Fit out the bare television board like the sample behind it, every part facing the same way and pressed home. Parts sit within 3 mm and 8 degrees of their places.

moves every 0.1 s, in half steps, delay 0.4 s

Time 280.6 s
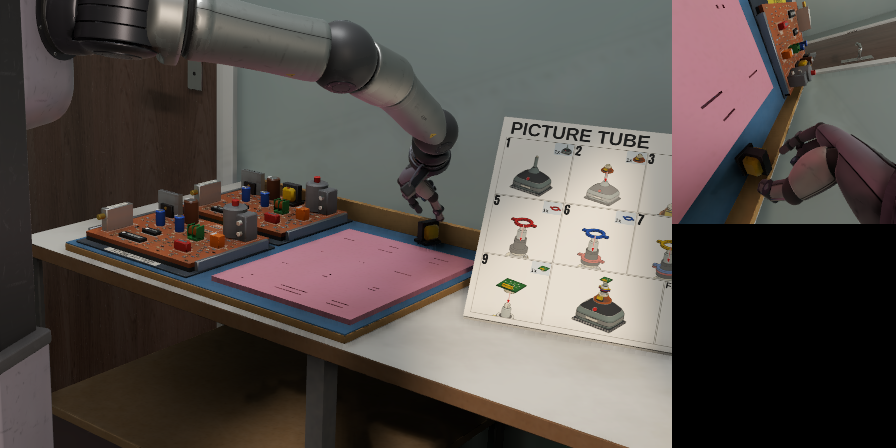C516 R540618675542587528443501582027t513512605i513566605m505537563r491534555e501544591

R497524502
R498522501
R497522499
R497516499
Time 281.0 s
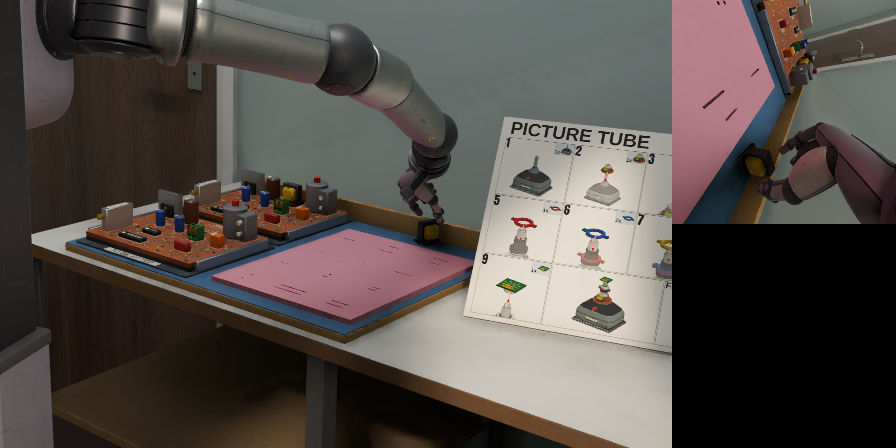C516 R540619675542587528444501583027t513512605i513566605m505537563r491534555e500545591

R497512499
hold
hold
hold
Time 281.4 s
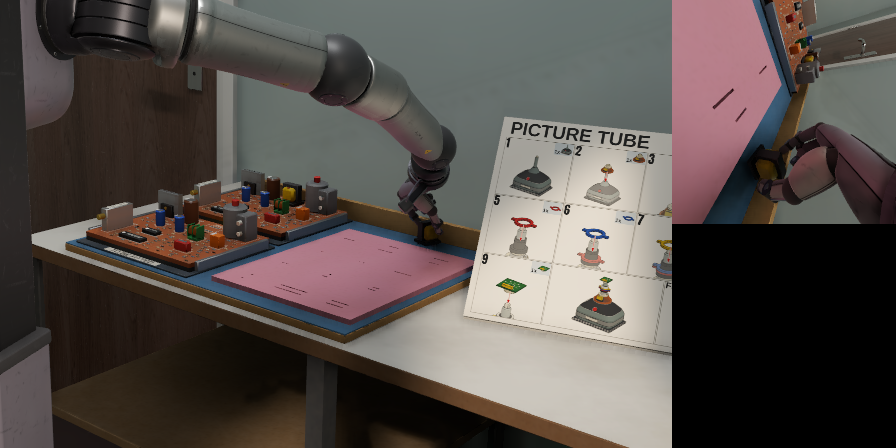C516 R540624676542586528445500583027t513512605i513566605m505537563r491534555e499549593

hold
hold
hold
R500496500
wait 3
Rt500504500i500496500
Rt500505500i500495500
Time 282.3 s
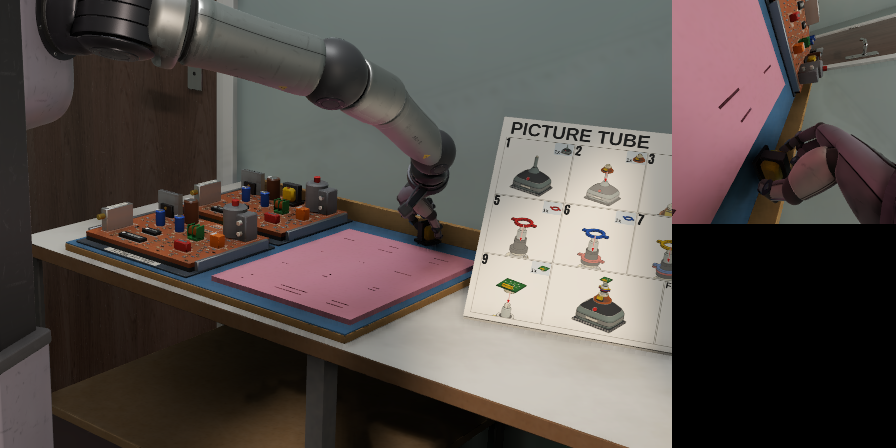C516 R540626676542586528445500583027t513512605i513566605m505537563r491534555e498550594

Ri500495500
Rt500505500i500495500
Rt500504500i500495500
Rt500504500i500495500
Rt499500500i500499500
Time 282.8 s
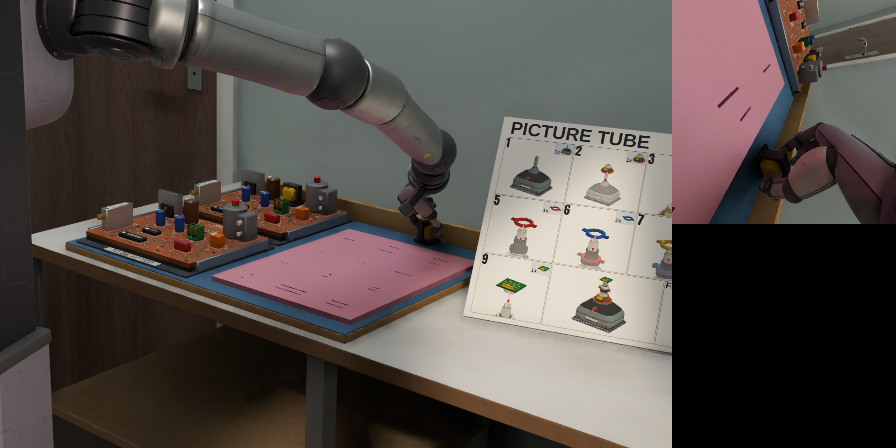C516 R540625676542586528445500583021t513516605i513562605m505537563r491534555e498550594

Rt500510498i501491498m500500499r500500499
R497498499t501519494i502482494m500500497r500500497
Rt503526491i504475490
R497496499m500500497
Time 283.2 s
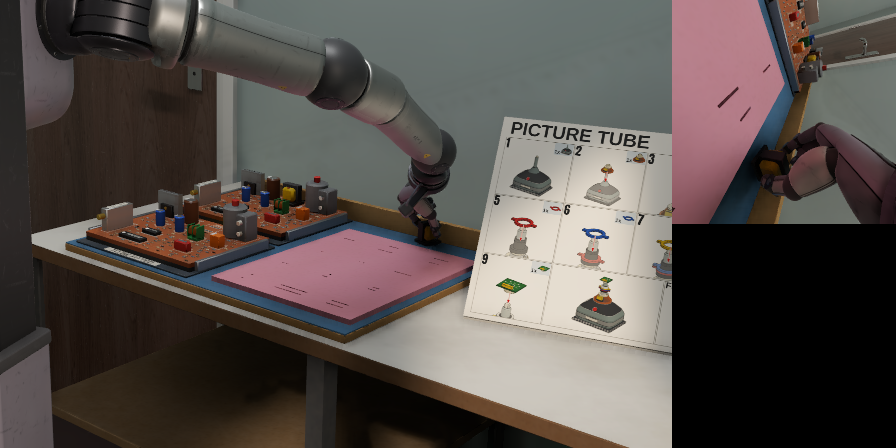C516 R540625676542586528445500583017t513519605i513559606m505537563r491534555e498550594

R497490499t503525491i502475490m500500497r500500498
R496480498r500500498
R490450499500496500500t507524492i494475490m500500497r500500498
R476418498500486500500
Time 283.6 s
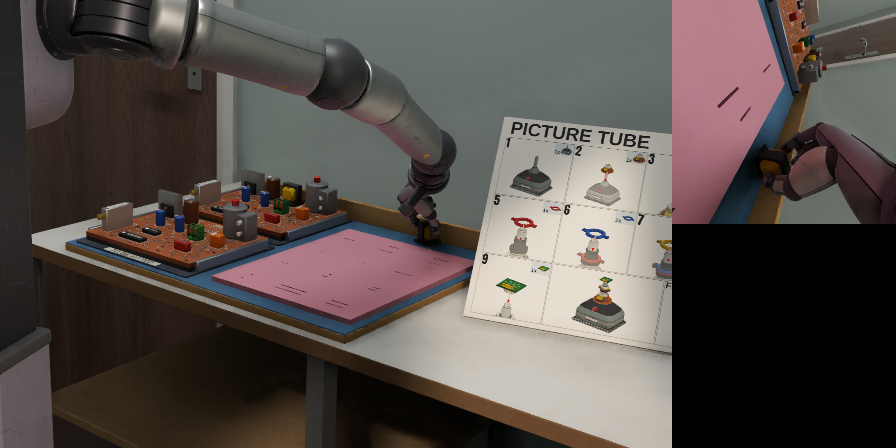C516 R540625676542586528445500583013t513521604i518557605m505537560r491534553e498550594

R444396496500468500500t511524492i495475489m500500497r500501498e529436450
R413392493500448500500e524446446
R388406494500432500500i501475490m500500498r500501498
R374424495500424500500t502525491i504477492m500501498r500501498
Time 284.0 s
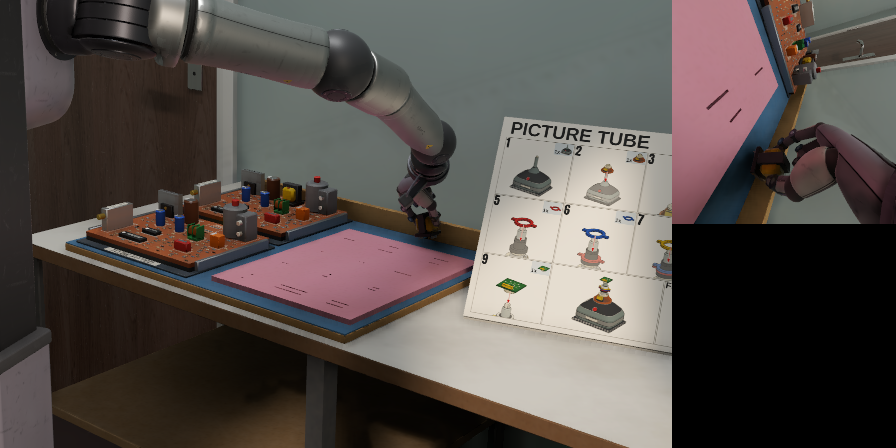C516 R539620676541586529443500582012t509522604i520557606m505537557r491534551e500547592

R368444497498420501500
R368456497498418501500t497525491i504476491
R366468498498418501500
R366474498501418502500
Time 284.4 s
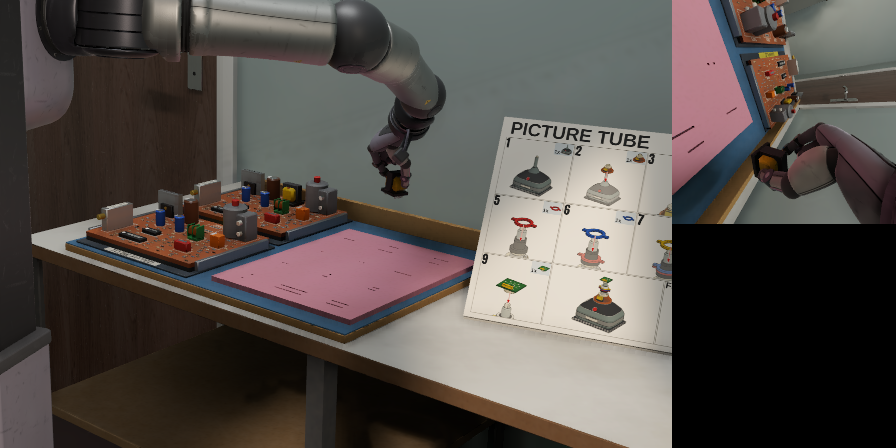C516 R523603675530586541420500560013t520521604i512557605m505537554r491535548e504537583

R365482499501418502500t497524491
R367488499501418502500
R368496501500418500500
R368506501498420501500
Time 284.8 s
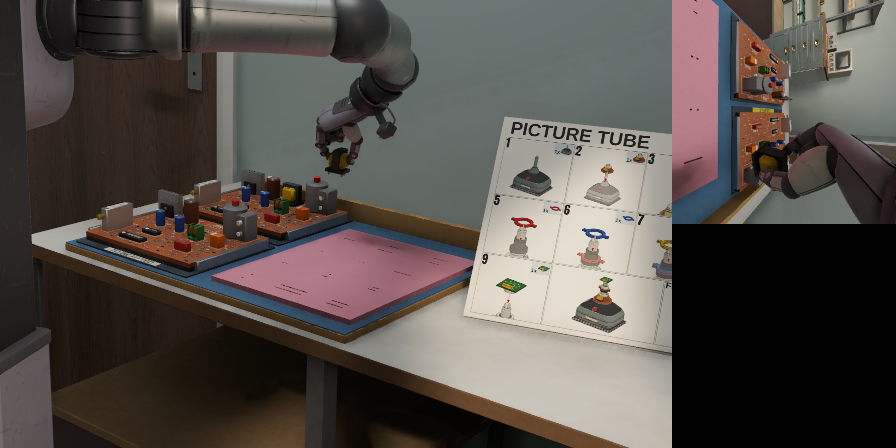C516 R499595675507587549401500514014t519521604i512557605m505538553r491536547e504534584

R368522501498420501500t498524491e455520585
R373544501500424500500
R398580500500438500500
R428608500500456500500
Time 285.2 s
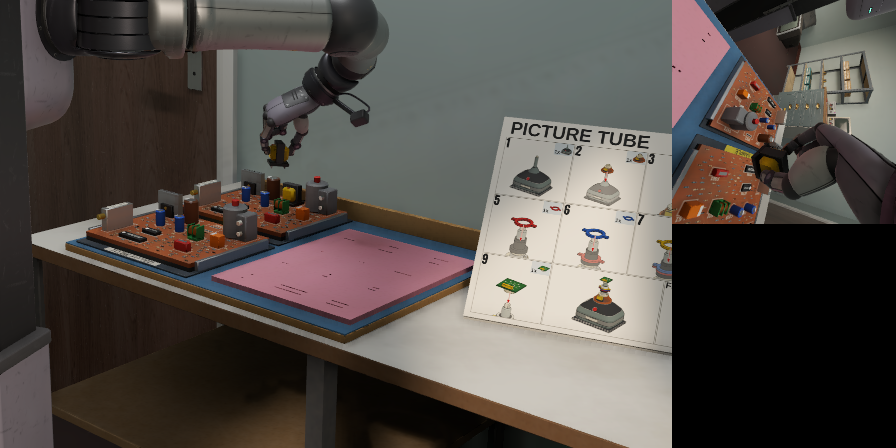C516 R475594675481586547407500463014t517521604i512557605m505538553r491536547e501533594

R460606498500476500500
R481582500
R495550499
R499526498t499524491i504475490
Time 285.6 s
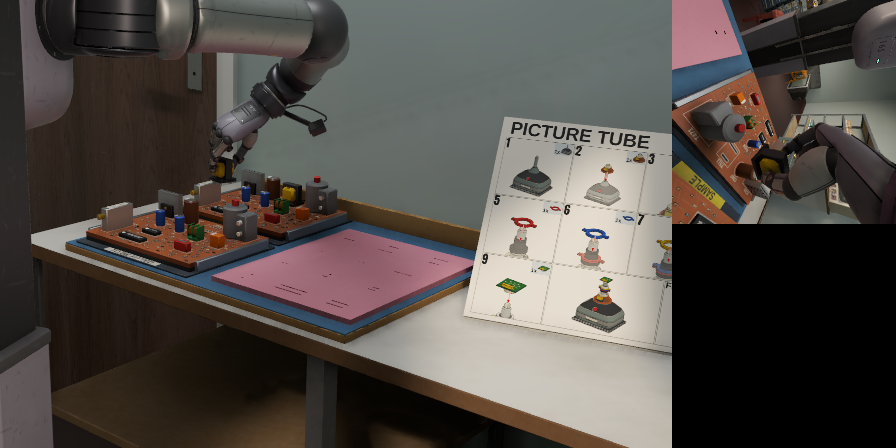C516 R453604675463587534432499427014t515521604i512557605m505538553r491536547e492538610

R499510498
hold
Rt504524492
hold
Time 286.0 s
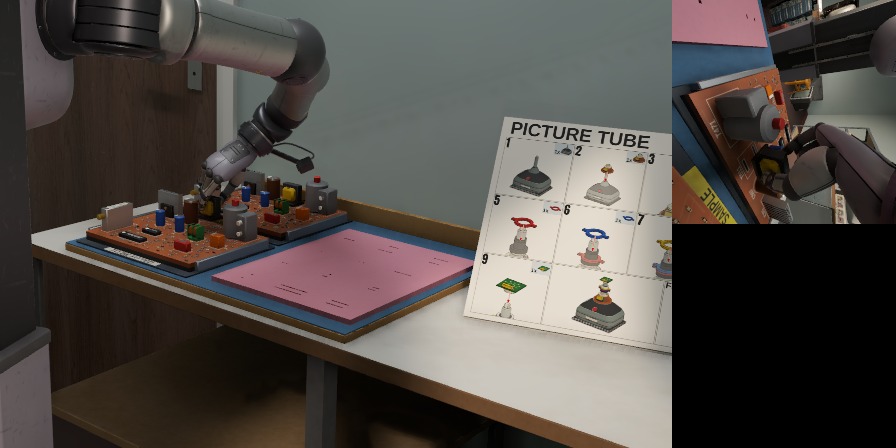C516 R450618675461587531437499422014t514521604i513557605m505538553r491536547e484546616

Rt510523492
Rt511521493i496477490
R497498499t511518495i496480492
Rt509517496i497482494
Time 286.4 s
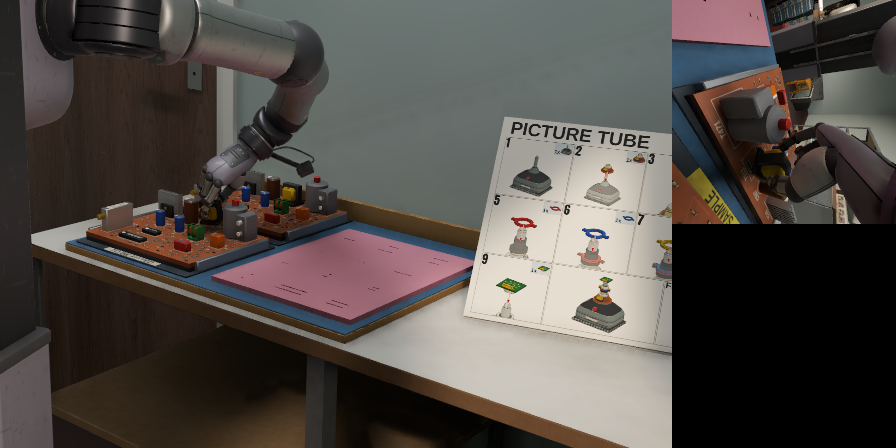C516 R450619675461587531437499422012t507523603i520556606m505538553r491536547e484547616

R497500499t504516496i501485496
Rt500515496i501486496
Rt498514496i501487496
Rt498513497
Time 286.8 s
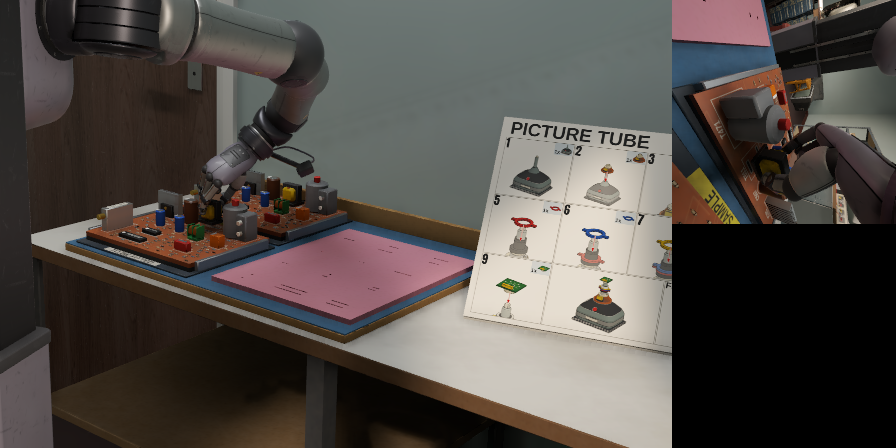C516 R450619675461587531437499422015t516520604i514557605m505538553r491536547e484547616

Rt497512497i502487497
hold
Ri502488497
Rt499512497
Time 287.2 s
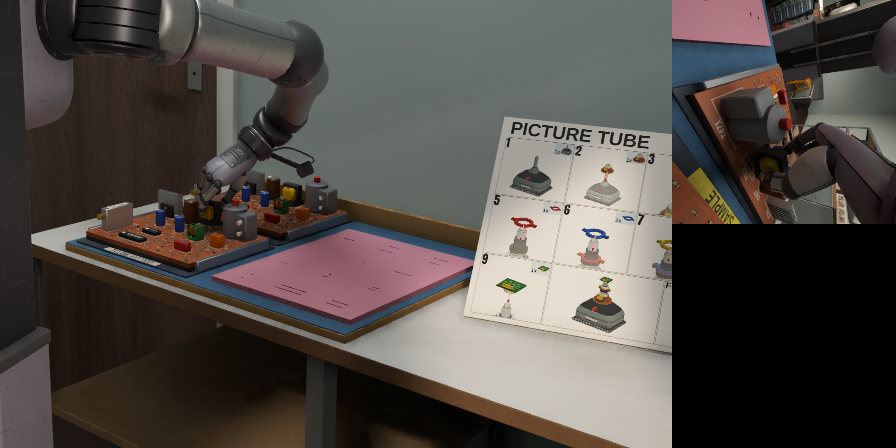C516 R450620675461587531437499422015t517521604i512558605m505538553r491536547e484547616

R496500498505494497500
R496500498510488497500
R496502498513484495500t499511498
R496502498513482495500
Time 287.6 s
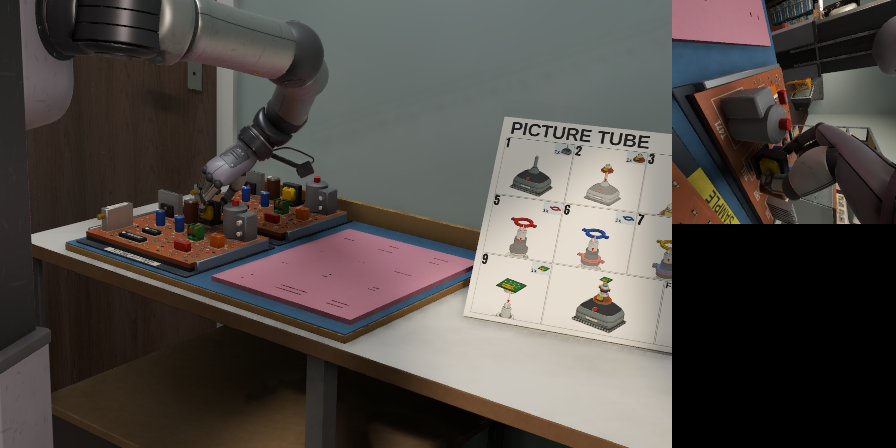C516 R450620675461587531437499422015t515520604i512558605m505538553r491536547e484547616

R496504498510488497500
R497506499505494497500
R499508498t499512497
R499508498
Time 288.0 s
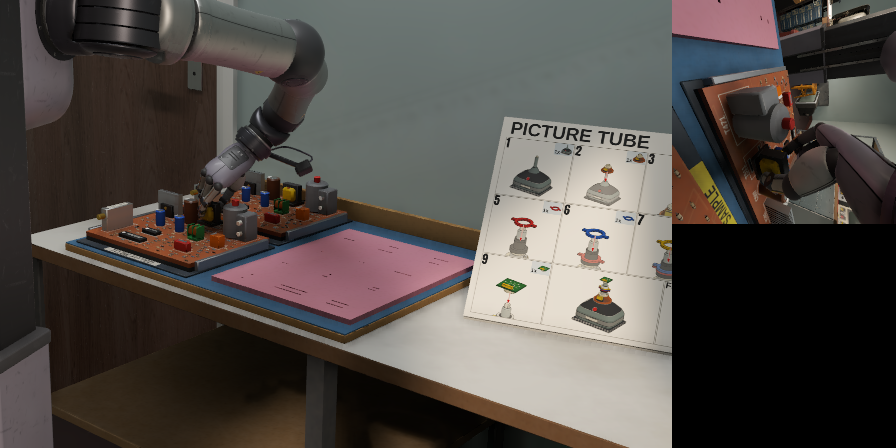C516 R450620675460586533443505418015t515520605i512557605m505538553r491536547e484547616

R499508498
hold
hold
hold
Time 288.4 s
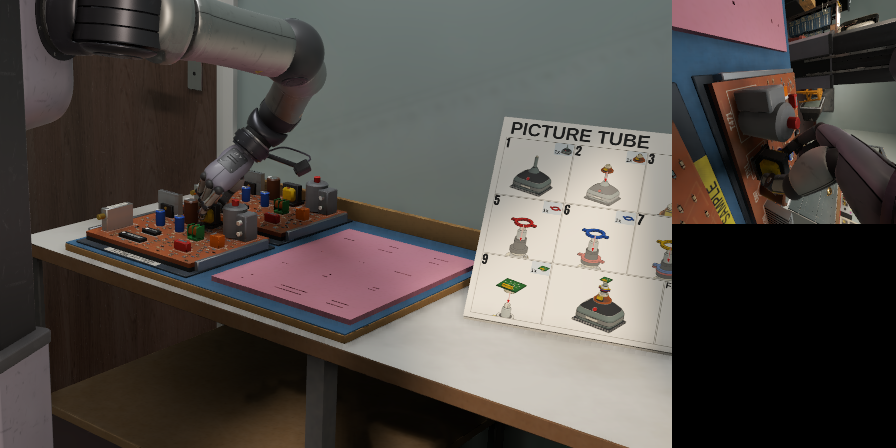C516 R450621675460585535446509416015t514520605i512557605m505538553r491536547e484547616

R499500498
R499496498
R499494498498508501500
R499494498496514505500
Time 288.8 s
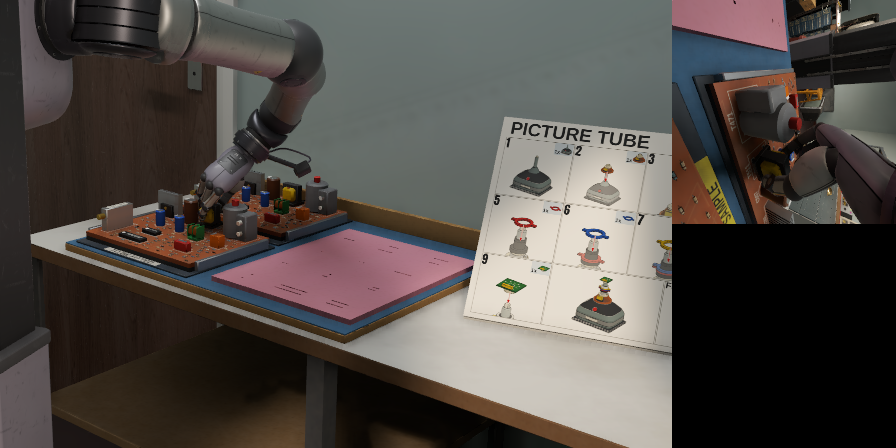C516 R450621675460585535446509416016t512519605i512557605m505538553r491536547e484547617

R501496497496516505500
R498496497498512504500
hold
hold
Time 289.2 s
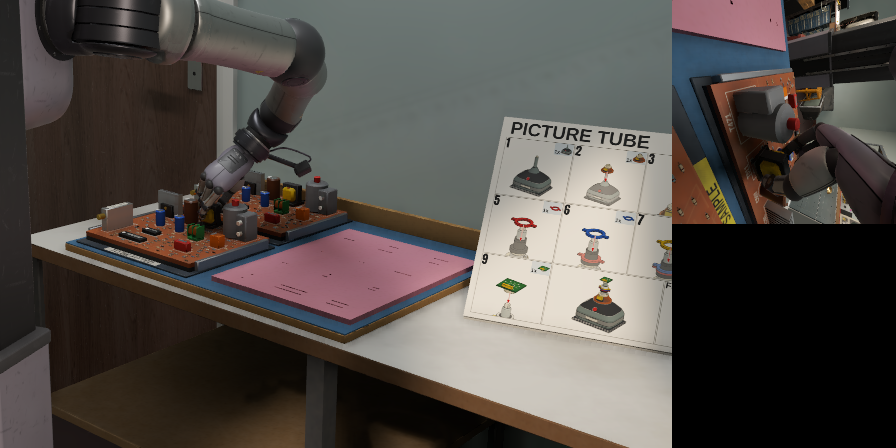C516 R450621675461585535444508418016t512519605i512557605m505538553r491536547e484547616

hold
R497498499496502498500
R497498499492506498500
R497500499
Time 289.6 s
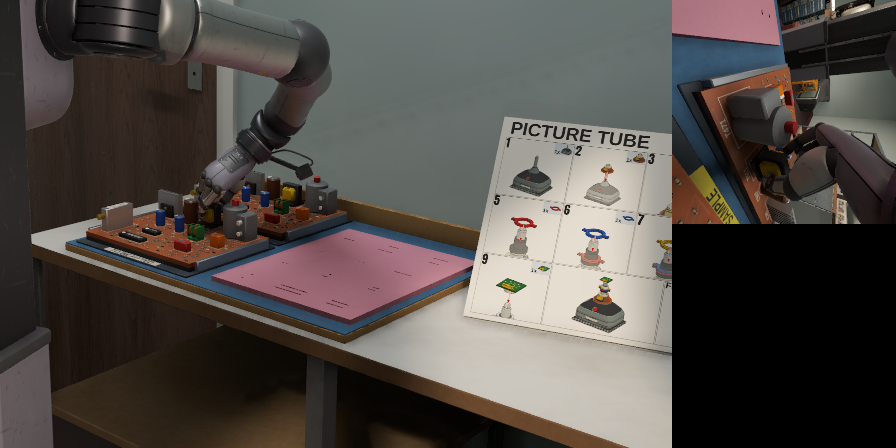C516 R450621675461585536439505421016t512519605i513557605m505538553r491536547e486547615

R497504499
R497508499
R497508499
hold
hold
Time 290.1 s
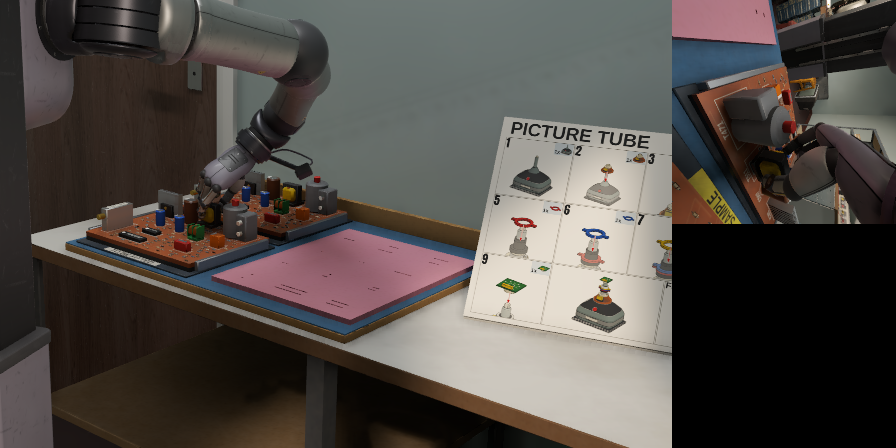C516 R450621675463586534437503423016t512519605i513557605m505538553r491536547e485547615

R497502499t501517496i502485496
R497506499t503529489i505474489m500500501r500500501
R497512499t505540481i507464480
R497518499t506540480i508463479r501500500
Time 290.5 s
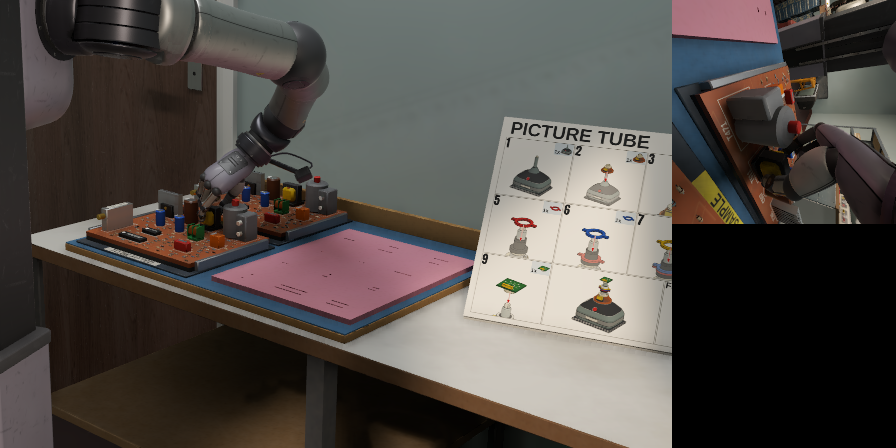C516 R450622675463586534436503423016t512519605i513557605m505538553r491536547e485548615

R497522499t506540480r500500499
R497524499m500500499
R499526498
R497528499
R497530499
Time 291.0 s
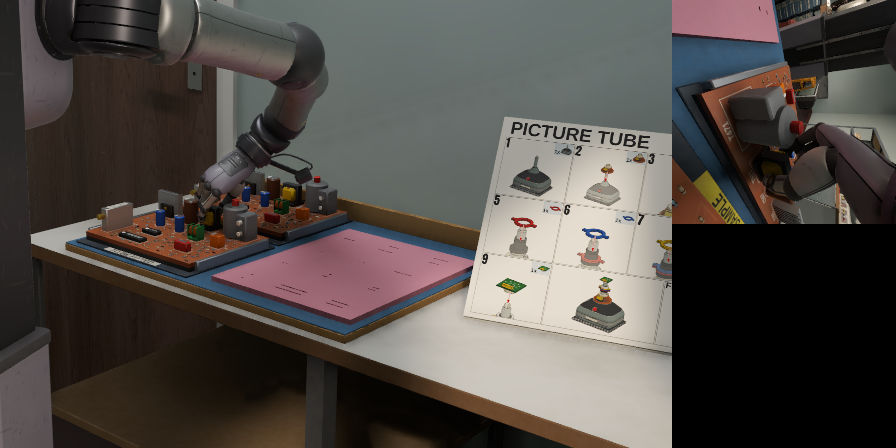C516 R450623675463586535436503423014t511521604i512556605m505538553r491536548e484548616

R496530498
R496530498
R497530499
R497530499
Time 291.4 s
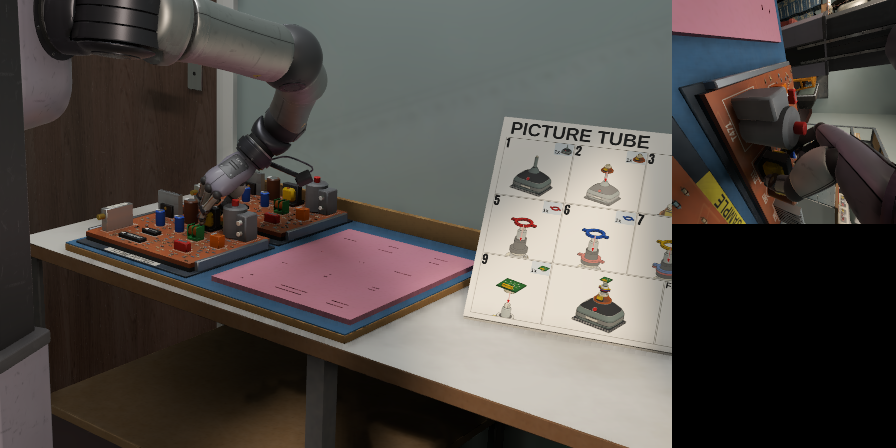C516 R450623675462586535436503423013t510521604i512557605m505538553r491536547e484549616

hold
hold
hold
R497514499t507531488i506470487
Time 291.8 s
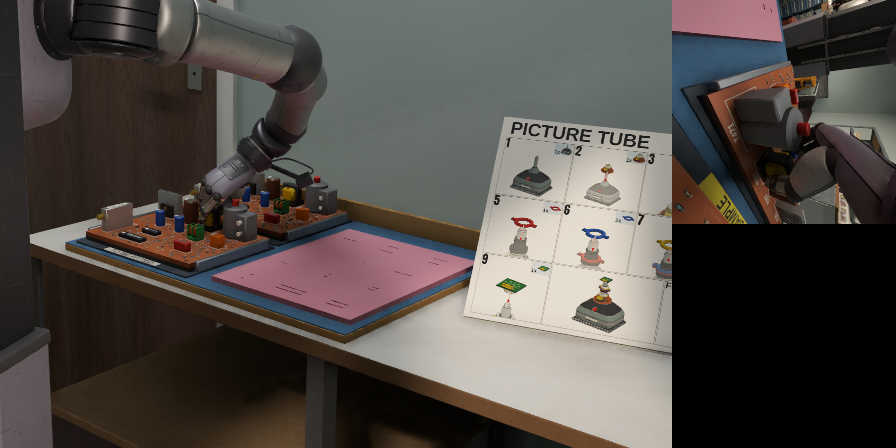C516 R450624675462586535436503423013t508522604i512557605m505538552r491536547e483549616

R497504499t502511497i502489497
R497500499t500499500i500501500
R497494499t500498500i500502500
R496468498t500497500i500503500
R495432499t500497500i500504500
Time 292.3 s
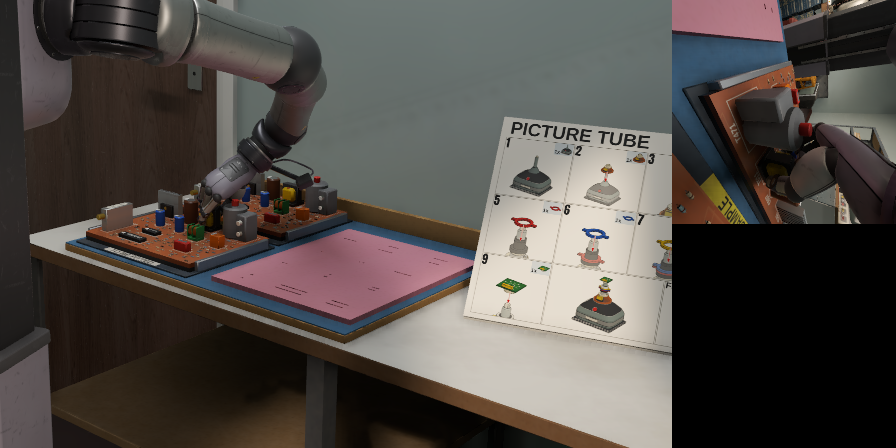C516 R450624675462586535436503423014t508521604i512557605m505538552r491536547e483549616

R492396495t502488500i500512500m500499504r500499504
R488374488t503484500i500516500m500500505r500498505
R482368478t504487500i501512500m500500505r500498506
R474376467m500500505r500499504e537438460
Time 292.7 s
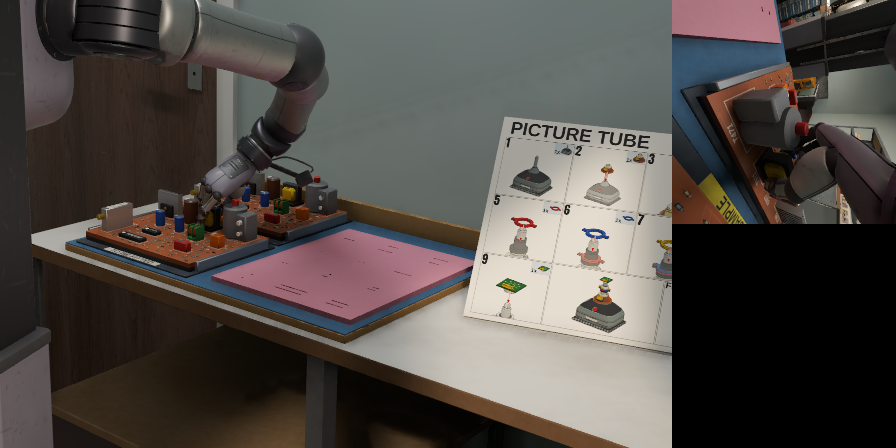C516 R450623675463586534436503423018t508518604i512560605m505538552r491536547e485548615

R466418458t502498500m500500504r500500503e529460462
R461464453m500499504r500500502e521484469
R470502464e512500481
R482518481e505508492
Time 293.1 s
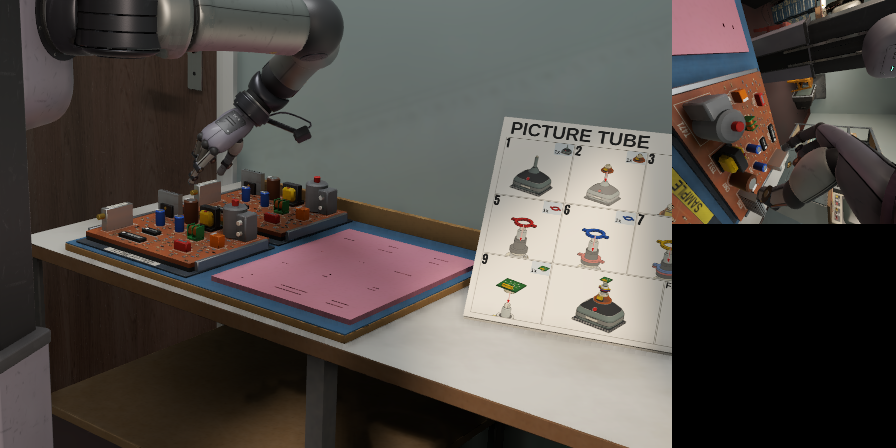C516 R449602673463586534436504423039t510505604i512574605m505537557r491534552e491536611

R493518492
hold
hold
hold
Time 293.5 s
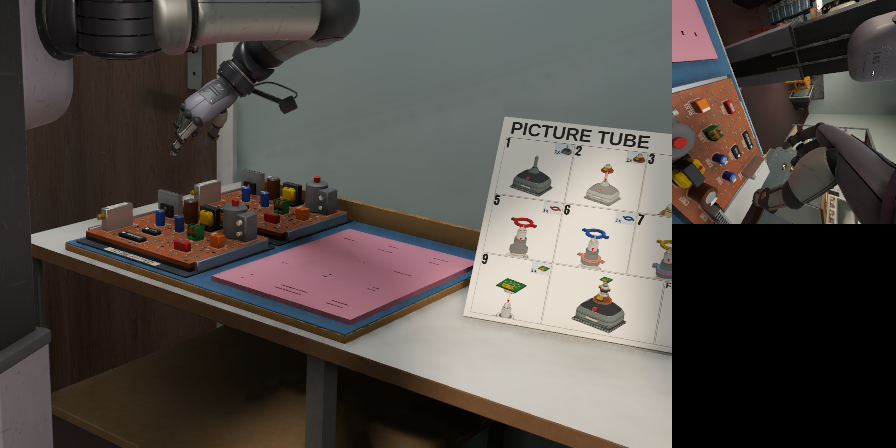C516 R443592666463586535436504423041t512502604i513576605m505536562r491534555e495531605

hold
hold
R498500501
hold
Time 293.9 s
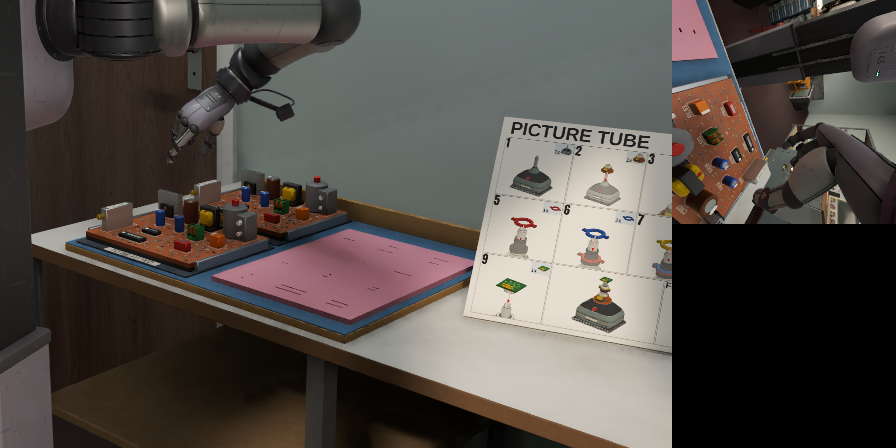C516 R442595665463586534436503423041t512502604i513576605m505536562r491534555e495532605

hold
R497500499
hold
hold
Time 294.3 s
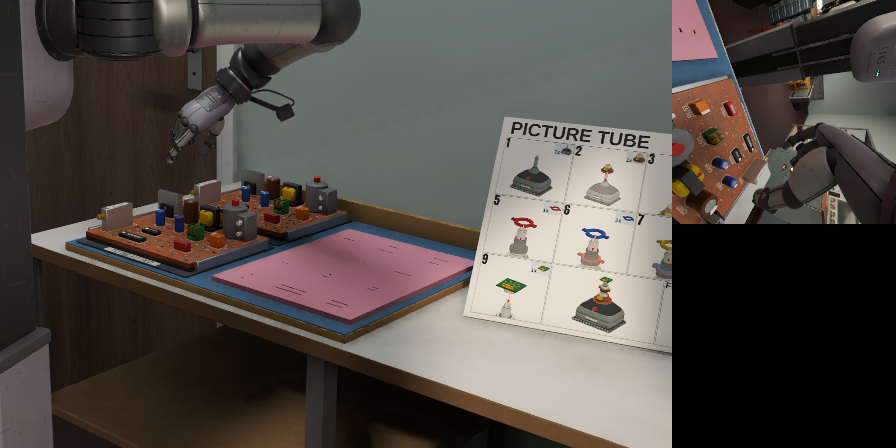C516 R442595665463586534436503423041t512502604i513576605m505536562r491534555e495532605

hold
hold
hold
hold
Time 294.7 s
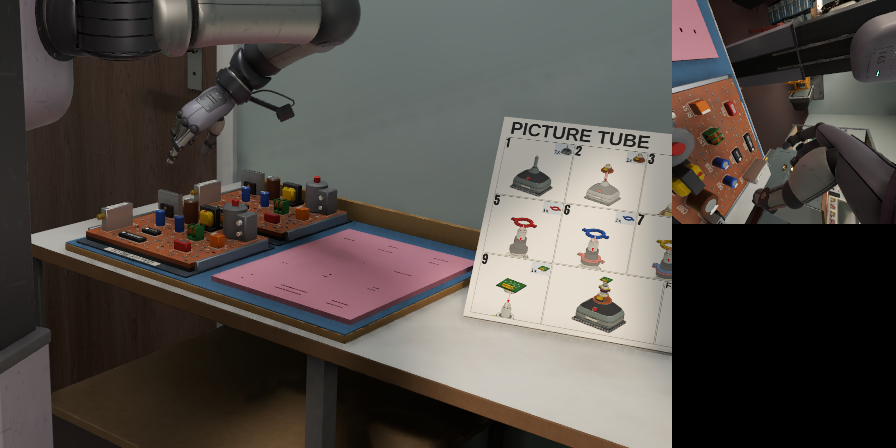C516 R442595665463586534436503423041t512502604i513576605m505536562r491534555e495532605

done
